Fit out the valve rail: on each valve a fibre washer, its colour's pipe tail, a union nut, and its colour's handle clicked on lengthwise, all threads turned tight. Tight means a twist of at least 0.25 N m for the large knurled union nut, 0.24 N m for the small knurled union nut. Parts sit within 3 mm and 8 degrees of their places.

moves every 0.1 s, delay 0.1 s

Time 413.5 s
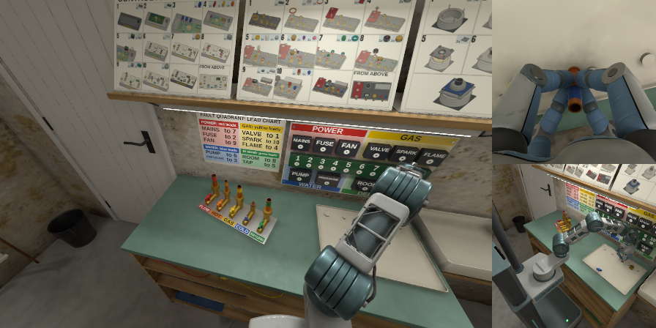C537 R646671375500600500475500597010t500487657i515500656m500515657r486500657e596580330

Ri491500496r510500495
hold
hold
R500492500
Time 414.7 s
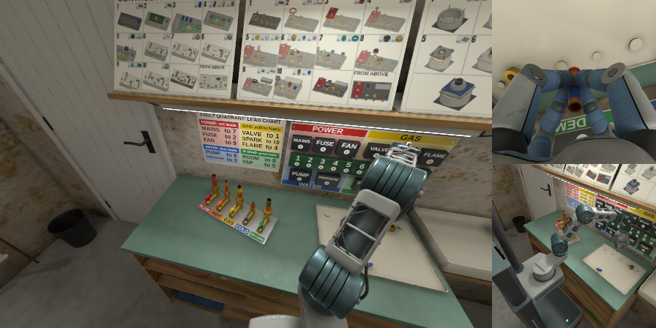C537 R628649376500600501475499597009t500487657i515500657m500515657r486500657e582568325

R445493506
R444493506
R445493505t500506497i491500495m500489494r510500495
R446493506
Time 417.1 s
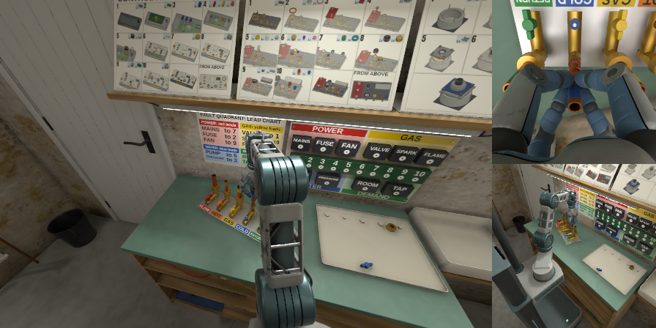C537 R510646387500600500475500597009t500487657i515500657m500515657r486500657e518561318

R501500500
R501501500
R501504500
R501507499
R501510499
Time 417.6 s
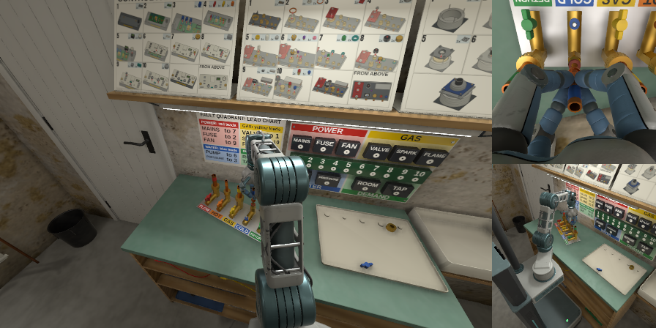C537 R510647387500600500475500597009t500487657i515500657m500515657r486500657e519561318

R500510500
R500510500
R500510500
hold
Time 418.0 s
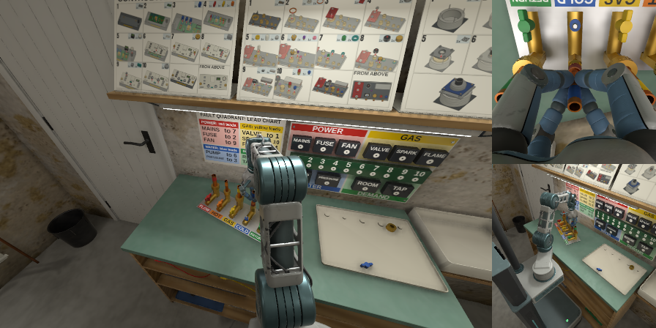C537 R510651387500600500475500597009t500487657i515500657m500515657r486500657e518562320

R500502499
hold
R501500500
hold
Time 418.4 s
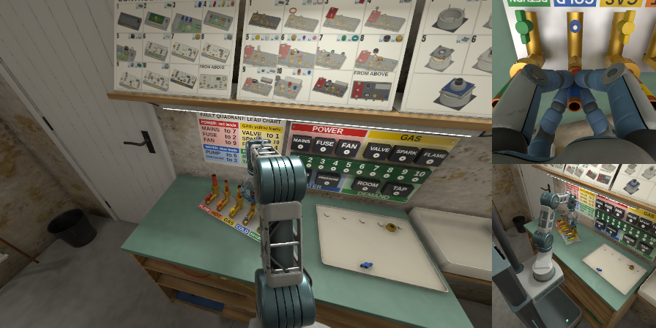C537 R510653387500600500475500597009t500487657i515500657m500515657r486500657e518562320

hold
hold
R500500500t500505498i493500497m500492497r507500497
Rt500499500i501500500m500499500r501500500
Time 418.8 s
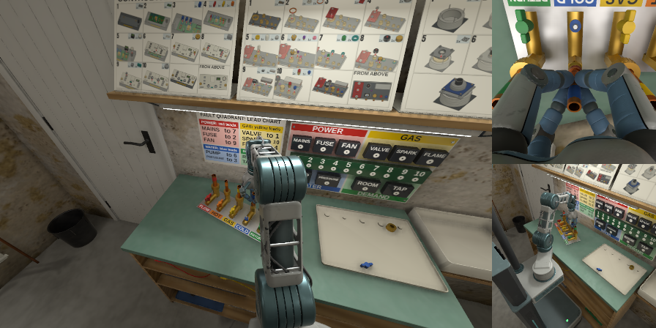C537 R510653387500600500475500597009t500487657i515500657m500515657r486500657e518562320

Rt500498500i502500500m500502500r498500500
Rt500496500i504500500m500504500r496500500
Rt500492500i507500500m500508500r492500500
Ri507500500m500508500r492500500
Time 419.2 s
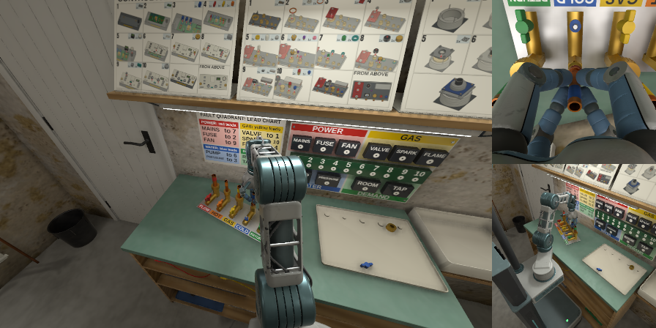C537 R510653387500600500475500597016t500483657i518500657m500518657r483500657e518562320

Ri504500500m500504500r495500500
hold
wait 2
R500492500
R501482500t500494500i506500500m500506500r494500500
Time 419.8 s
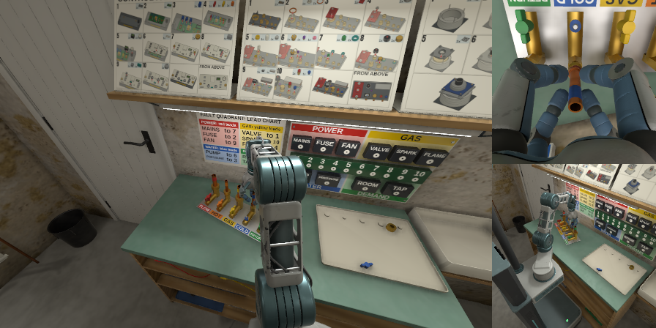C537 R510653387500600500475500597028t500477658i523500657m500523657r477500657e518562320

R504468499t500491500i509500500m500508500r491500500
R510461497
R526470493
R543485490t500499500
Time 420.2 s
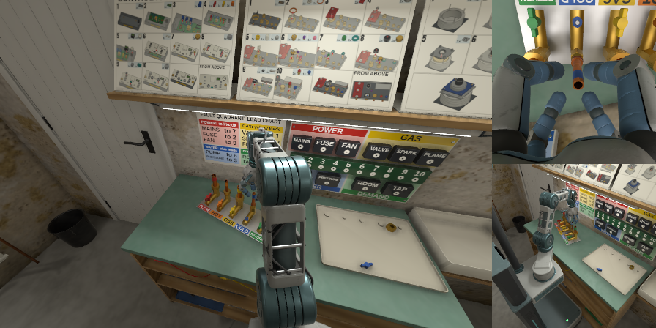C537 R511643387500600501475499597040t500470658i529500657m500529657r471500657e520559316

R553495488
R555498487e517495491
R555500487
R554500487
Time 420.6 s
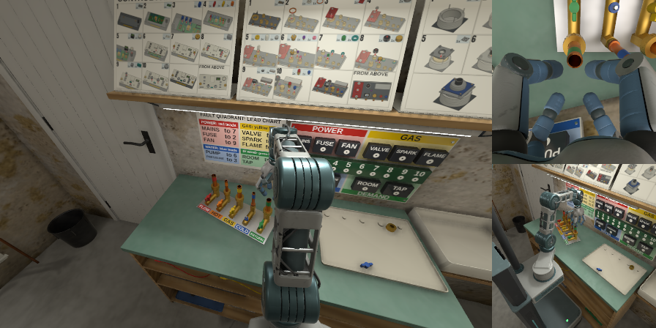C537 R529637383500600501475499597044t500468658i532500657m500531657r468500657e528556311

R555500487
R555500487
R554500487
R554500487
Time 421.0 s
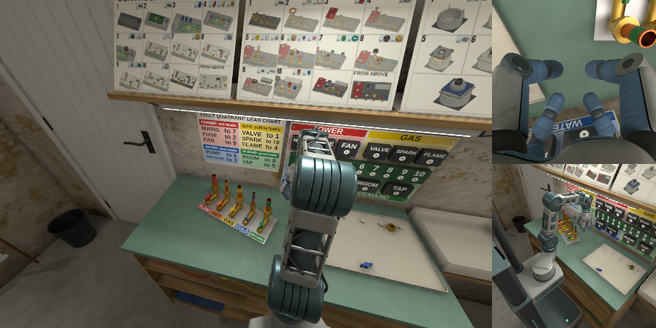C537 R555637377499600501474499597044t500468658i532500657m500531657r468500657e536555309

R555500487
R554500487
R554500487
R554500487
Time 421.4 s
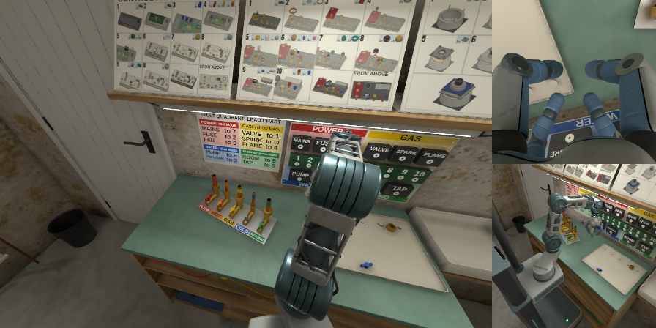C537 R578637372499600500474500597044t500468658i532500657m500531657r468500657e546555309

R555500487
R555500487
R554500487e528506507
R554500487
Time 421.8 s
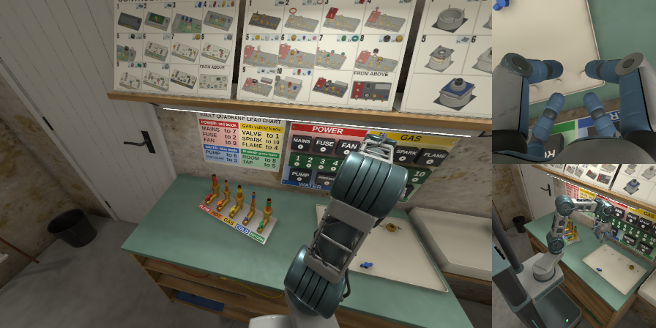C537 R602637366500600500474500597044t500468658i532500657m500531657r468500657e558556311

R554500487
R555500487
R554500487
R554500488
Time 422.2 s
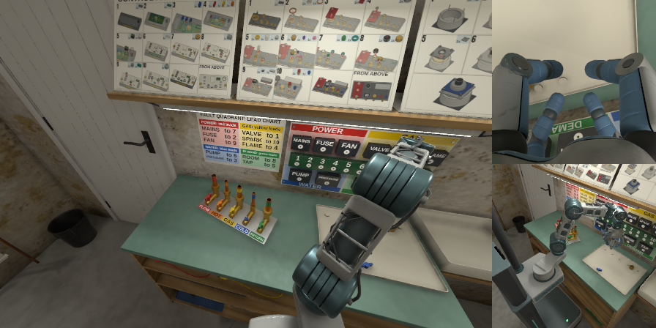C537 R625637361499600500475500597044t500468658i532500657m500531657r468500657e572559314

R555500491
R555500496
R553501507
R549504518
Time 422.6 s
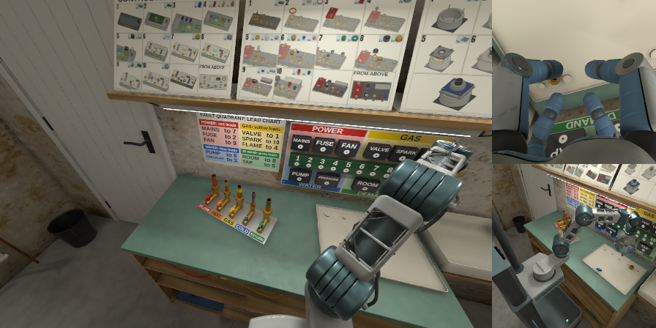C537 R648637358499600500474500597044t500468658i532500657m500531657r468500657e590565316

R540517525
R530531524
R518544517
R509552509
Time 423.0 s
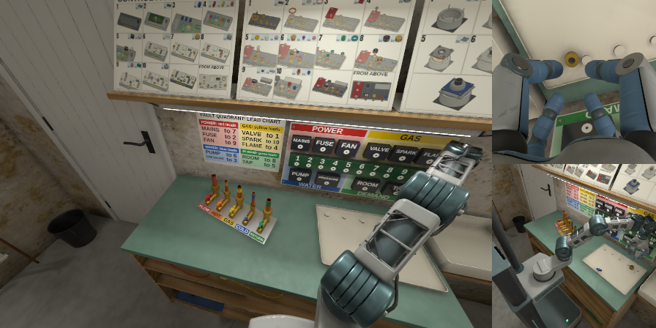C537 R665643366499600499474500597044t500468658i532500657m500531657r468500657e608578323

R502553503
R499549501e499515507
R499538501e498512505
R498525501
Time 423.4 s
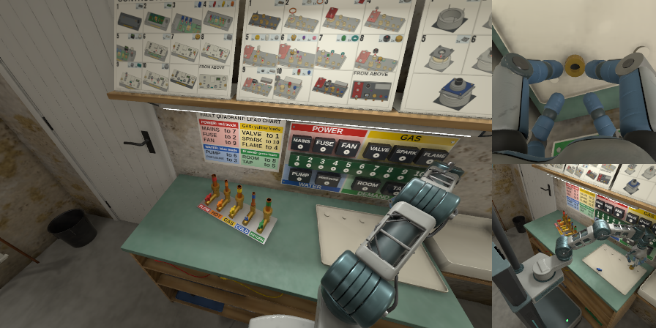C537 R668665368499600500475500597044t500468658i532500657m500531657r468500657e611586326

R500512500
hold
hold
hold
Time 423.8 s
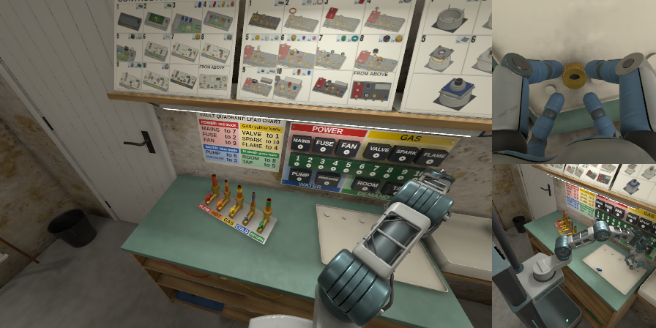C537 R667672368500600500475500597044t500468658i532500657m500531657r468500657e611588327

Rt500501500
Rt500505498i494500498m500493498r506500498
R499500500t500503500i497500500m500498500r503500500
Rt500505498i492500497m500492497r508500497
Rt500499501i500500501m500501501r500500501
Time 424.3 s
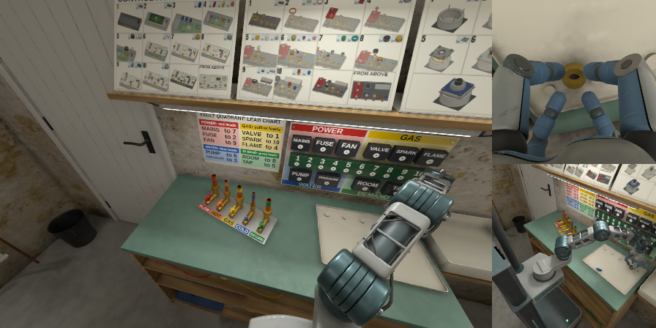C537 R667672368500600500475500597037t500472657i528500656m500528657r472500657e611588327

hold
Rt500498501i503500502
R500501500
hold
R500501500
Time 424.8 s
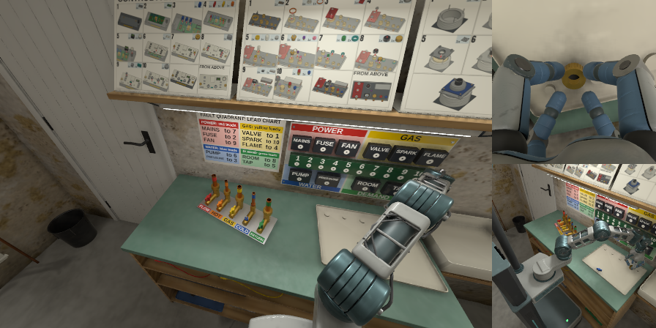C537 R667672368500600500475500597039t500471657i529500657m500528657r472500657e611588327

R500501500
hold
R500502500
R500505500
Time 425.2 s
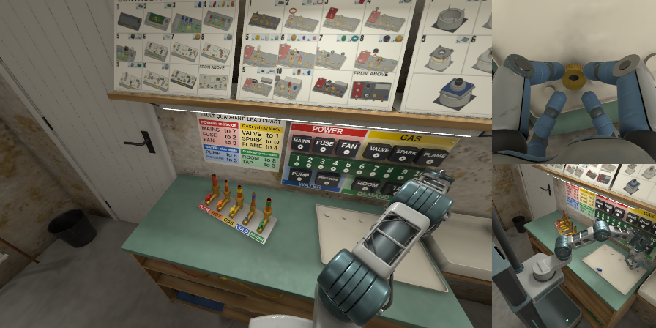C537 R667672368500600500475500597039t500471657i529500657m500528657r472500657e611588327

R500510500
R500512500
R500512500
hold
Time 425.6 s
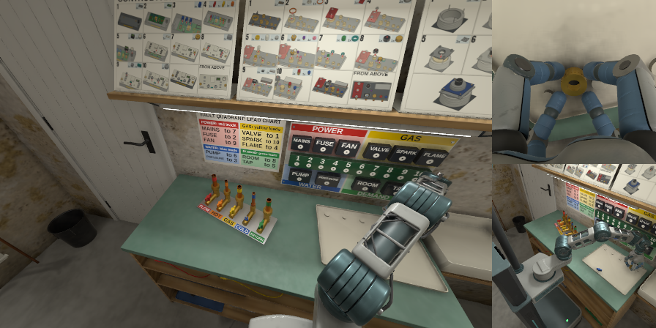C537 R667676368500600500475500597039t500471657i529500657m500528657r472500657e612590327

R500502500
hold
Rt500505500i495500500m500495500r505500500
hold
Rt500505500i495500500m500495500r505500500
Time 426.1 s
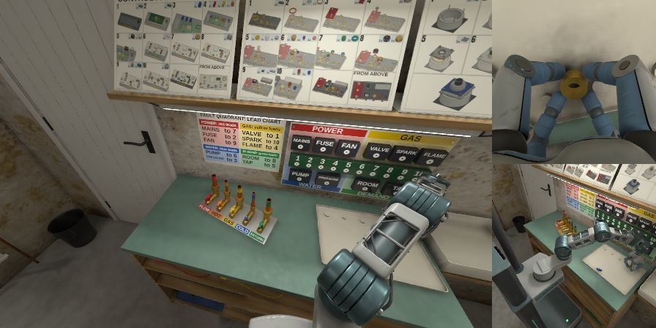C537 R667678368500600500475500597034t500473657i527500658m500527658r473500657e612590327

Rt500505500i495500500m500495500r505500500
Rt500503499i495500498m500495498r505500498
Rt500508496i487500494m500486494r513500494
Rt500513493i479500489m500478489r521500489
Rt500514493i478500488m500477488r522500488
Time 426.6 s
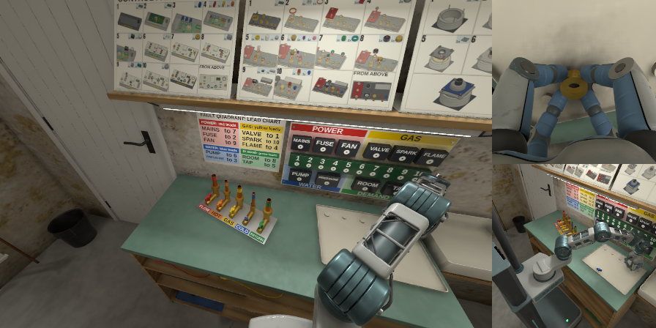C537 R667678368500600500475500597028t500477657i524500657m500524658r476500657e612590327

hold
hold
R500492500
R499483500
R495470501
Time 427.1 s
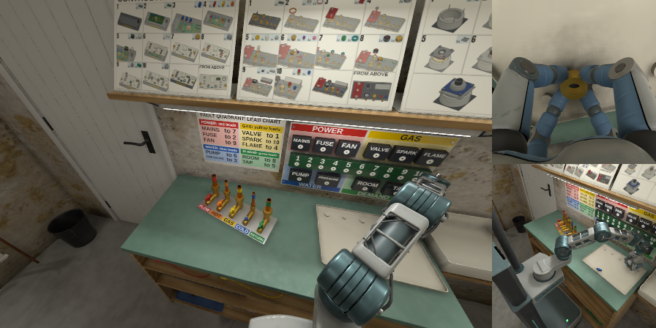C537 R667677368500600500475500597027t500477657i523500657m500523657r477500657e612590327

R489461501
R477459503
R465464505
R455475506
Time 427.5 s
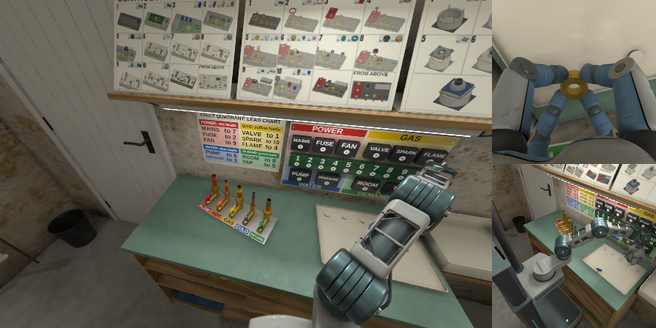C537 R662662369500600501475500597027t500477657i523500657m500523657r477500657e606582326

R450484506
R447490507
R447492508
R447492507e460486499
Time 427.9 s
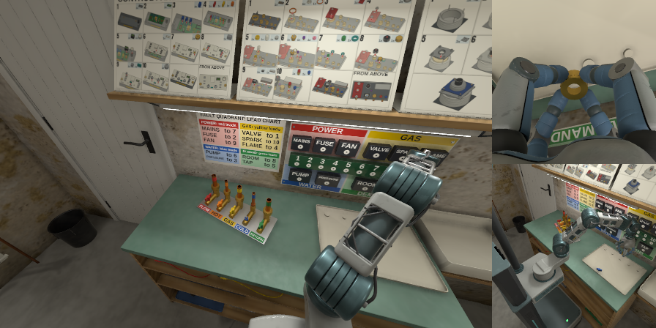C537 R642654372500600501475499597027t500477657i523500657m500523657r477500657e590570325

R447492506
R446492507
R447492507
R448492507
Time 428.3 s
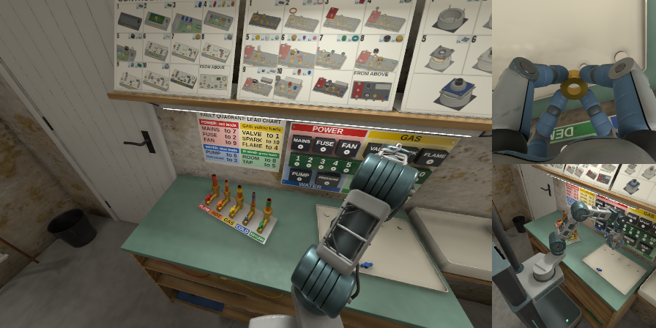C537 R620651374500600501475499597027t500477657i523500657m500523657r477500657e573564323

R447492507
R447493507
R447493507
R447492507
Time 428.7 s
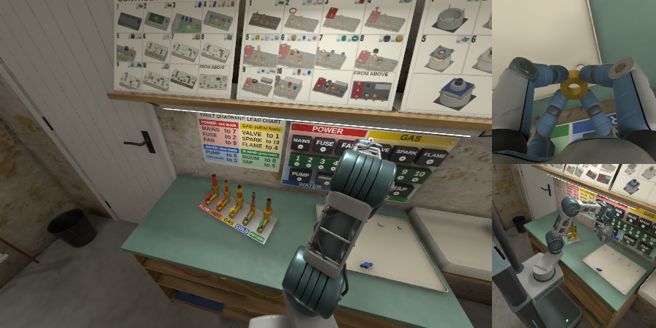C537 R597648377500600500475500597027t500477657i523500657m500523657r477500657e558560320

R447492507
R447492507
R448492507
R448492507
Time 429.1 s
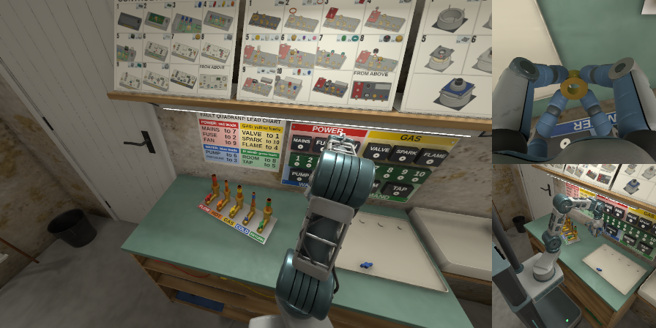C537 R575644380500600500475500597027t500477657i523500657m500523657r477500657e546557317

R447493507
R447493507e474501497
R447492507
R447492507
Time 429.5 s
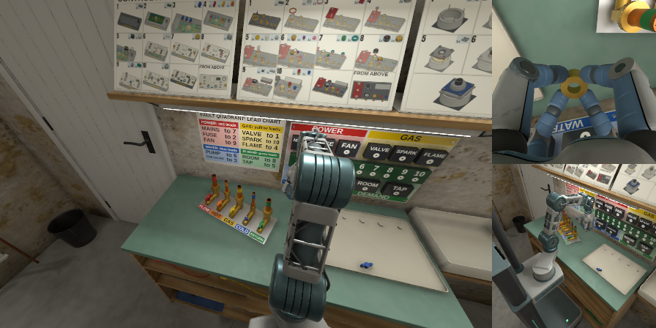C537 R552641382500600500475500597027t500477657i523500657m500523657r477500657e536557314

R448492507
R448493507
R447493506
R450493506
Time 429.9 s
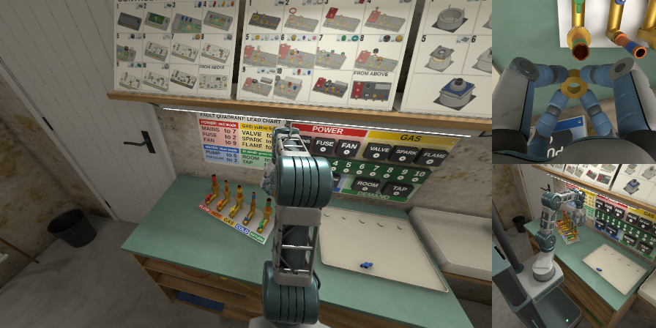C537 R530638385500600500475500597027t500477657i523500657m500523657r477500657e527558314

R455494506
R469501505
R483507502t500512494m500477487
R494506501
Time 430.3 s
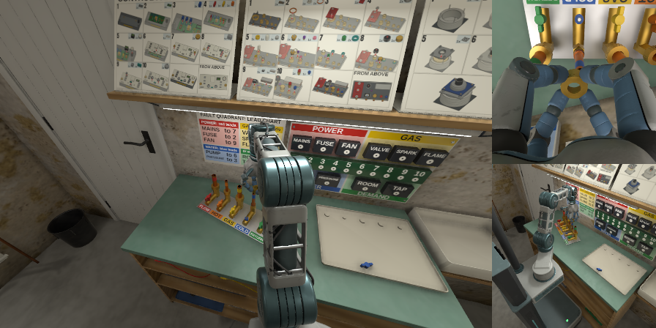C537 R511636387500600500475500597027t500477657i523500657m500523657r477500657e520559316

R499502500
hold
R501500500m500479489
R501501500
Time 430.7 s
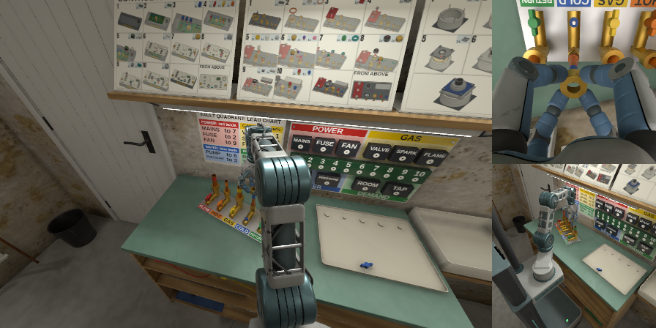C537 R510638387500600500475500597027t500476657i523500657m500522657r477500657e519560317

R501504500
R501508501
R501510501
R501511500
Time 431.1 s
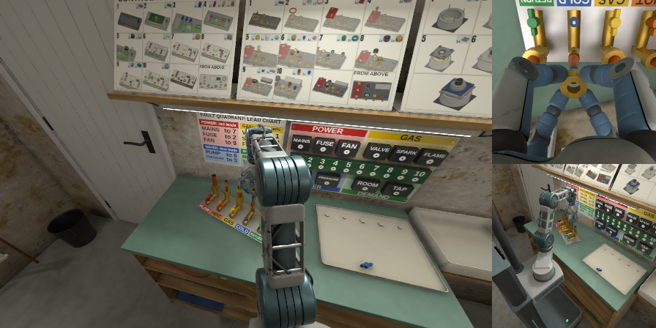C537 R510640388500600500475500597027t500476657i523500657m500522657r477500657e519560317

R501510500
R500508500
hold
hold
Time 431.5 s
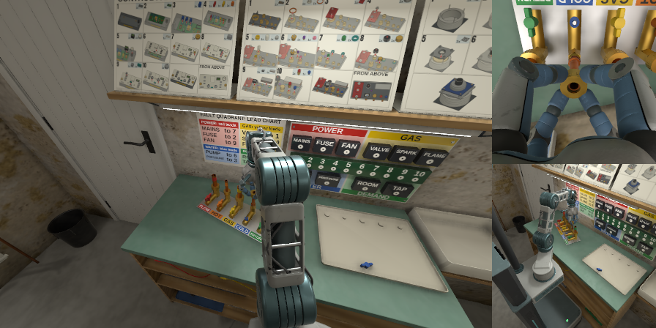C537 R510644388500600500475500597027t500476657i523500657m500522657r477500657e519561318

R500500499
hold
R500501500
R500506500
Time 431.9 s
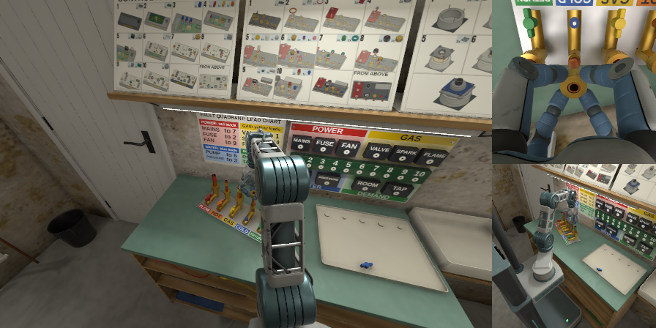C537 R510644388500600500475500597027t500476657i523500657m500522657r477500657e519561318

R500514500
R500523500
R500528500
R500526500
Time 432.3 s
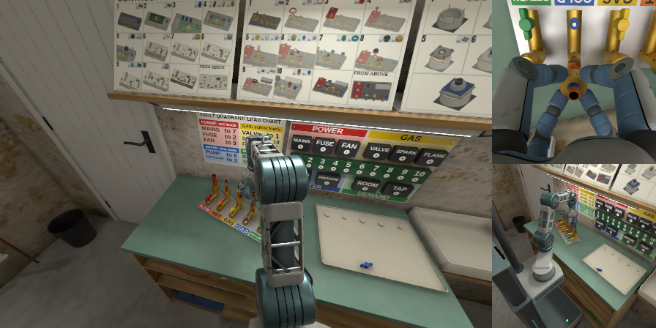C537 R510650388500600500475500597027t500476657i523500657m500522657r477500657e519561320

R500521500
R500514500
R501510499
R501505500
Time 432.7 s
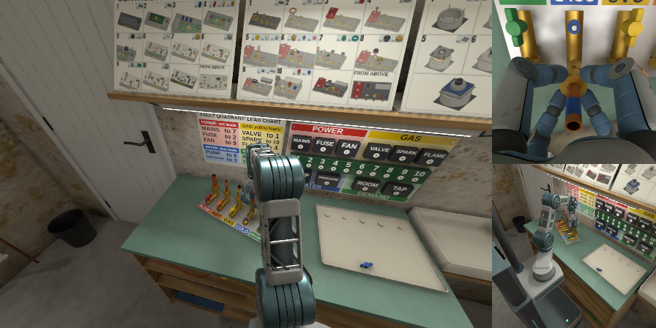C537 R510659388500600500475500597027t500476657i523500657m500522657r477500657e518563323

R501503500
hold
hold
R501503500499512500500t500517491i473499484m500473484r527499484
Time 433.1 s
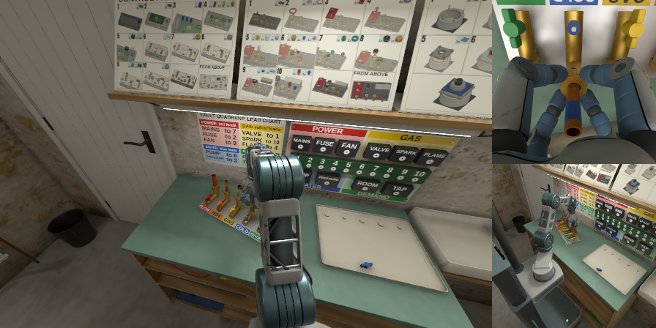C537 R510660388500600501474499597027t500477657i523500657m500522657r477500657e518564323

R501503500499524500500t500518491i471499483m500471483r529499483
R501503500500528500500i471499483r529499483e495504499
R502503500500527500500t500514494i478499488m500478488r522499488
R502503500500522500500t500505498i492500497m500492497r508500497
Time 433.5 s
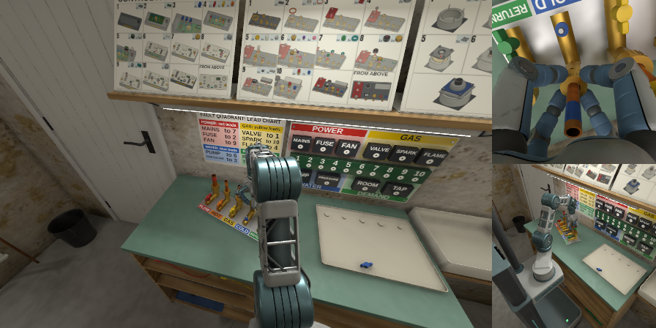C537 R510660388500600500505500600027t500477656i523500657m500522657r477500657e517564323

R502503500499514500500t500499500i501500500m500501500r499500500
R501503499499503500500t500497500i503500500m500503500r497500500
R501503499500492500500t500496500i504500500m500504500r496500500
R501501499500472500500
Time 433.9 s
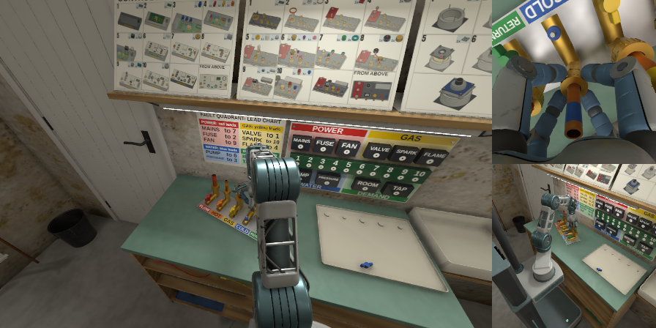C537 R510660387500600500519500598032t500474657i526500657m500525657r475500657e517565322

R500499499500454500500t500499500
R500500500500445500500
R500500500500447500500t500503501i496500501m500496501r504500501
R500499500500462500500
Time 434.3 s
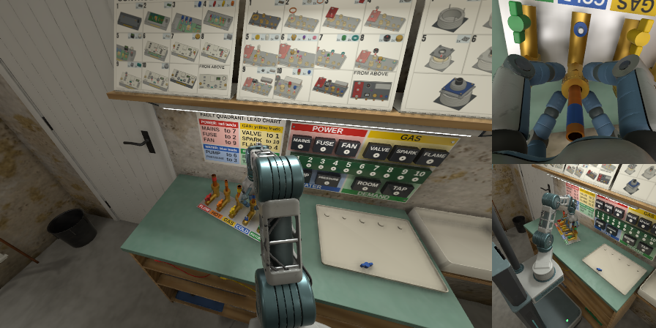C537 R510661387500600500455500589036t500472657i528500657m500527657r473500657e518564323

R500500500500481500500t500503500i495500500m500501500
R500500500500497500500t500501499i496500498m500496498r503500498
R500500500500509500500t500506497i489500494m500487494r511500494
R500500500500528500500t500511495i481500490m500479490r519500490
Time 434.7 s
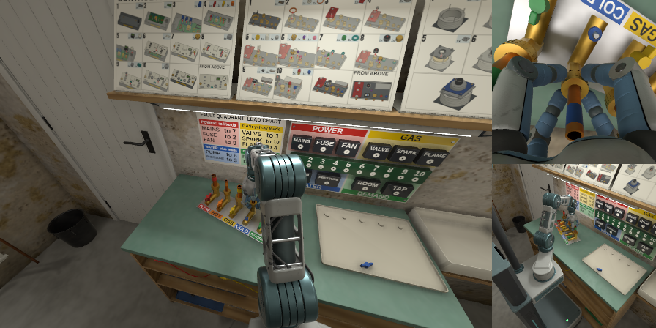C537 R510660387500600500436500577032t500475657i525500658m500526658r476500658e519563323

R501500500500546500500t500516492i473500485m500472485r527500485
R501499500500555500500t500517491i471500483m500471483r529500483
R501499500500554500500t500513494i478500488m500477488r522500488e493503497
R501499500500538500500t500504499i492500497m500492497r507500497
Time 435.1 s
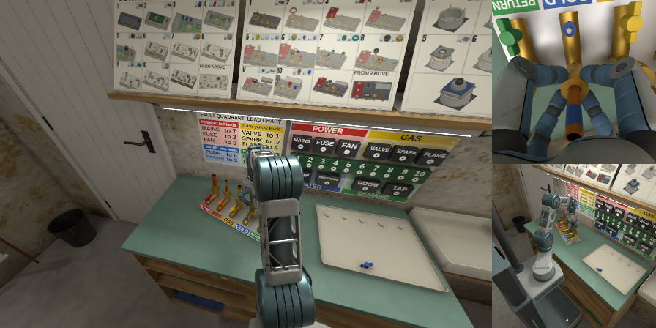C537 R510661387500600500495500600027t500477656i523500657m500523657r477500656e518564323

R501499500500519500500t500498500i501500500m500502500r498500500
R501499500500504500500t500496500i504500500m500504500r496500500
R500499500500492500500t500496500i504500500m500504500r496500500
R500500500500472500500
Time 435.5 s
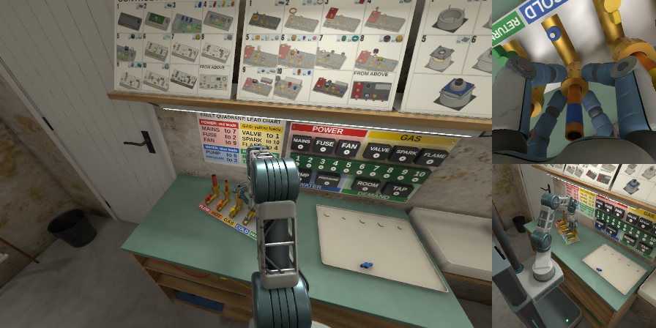C537 R510661387500600500519500598033t500474656i527500657m500526657r475500657e516565322

R500500500500453500500i502500500m500502500r497500500
R500500500500444500500t500498501i502500500m500502500r497500500
R500500499500446500500t500502501i496500500m500496500r503500500
R500500500500463500500r503500501
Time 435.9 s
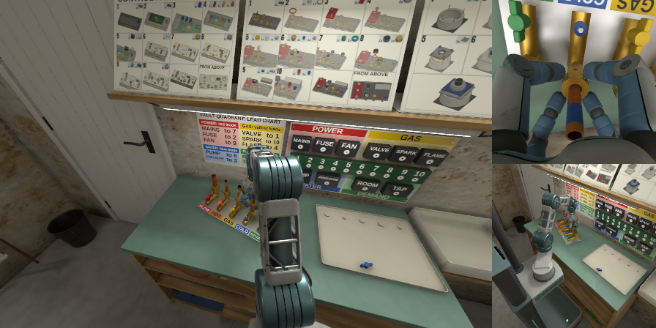C537 R510661387500600500455500589039t500472657i529500657m500529657r471500657e518564323

R500500500500481500500t500504501
R500500500500497500500t500504500i499500500m500501500r504500500
R500500500500509500500t500502499i496500498m500496498r504500498
R500500500500528500500t500507496i487500494m500486494r512500494
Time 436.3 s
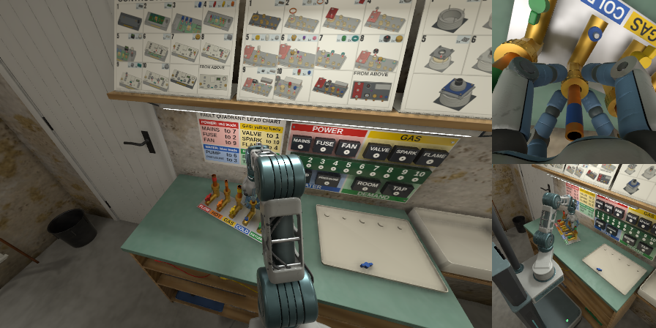C537 R510661387500600500436500577032t500476658i526500657m500527657r475500657e519563323

R500500500500546500500i486500494m500485494
R500500500500555500500t500509496i484500493m500484493r514500494
R501499500500554500500t500507497i487500494m500487494r511500495
R501499500500538500500t500502499i496500498m500496498r504500498
